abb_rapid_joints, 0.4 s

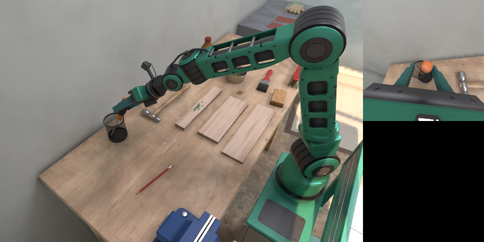R joints -41 15 -27 111 -11 3 35, 932 197 142, 71 31 -63, 0 -90 -44, 58. Camera 343 614 751, 42 -57 -71, -81 -59 0
MoveAbsJ [-40.7,15.4,-26.6,110.6,-10.7,3.4,35.3], vmax, fine, tool0;
g_MoveTo 58.4;

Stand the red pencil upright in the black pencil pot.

MoveAbsJ [-41.8,11.4,-26.3,112.0,-8.8,6.1,35.5], vmax, fine, tool0;
